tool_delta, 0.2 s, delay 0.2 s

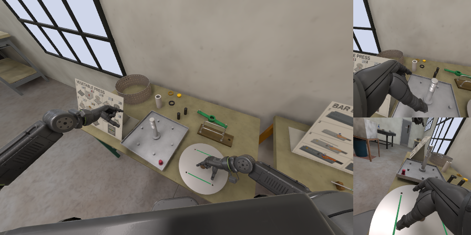R 145 644 158, -34 89 -30, -73 -5 68, 55, tips 13 -7 104, 13 85 105, 6 37 63, -8 34 55, -18 33 50. L -268 434 344, 67 74 7, 10 0 -99, 54, tips 13 7 104, 13 -82 106, 5 -37 62, -8 -34 56, -18 -33 50. Base. Head -6 52. Camera 758, 0 78 62, 100 0 0

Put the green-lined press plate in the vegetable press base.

R394472468483516532501t500500501i500500500m500500500r500500500l500500500 L511558597504499495501t500501500i500496499m500500500r500500500l500500500
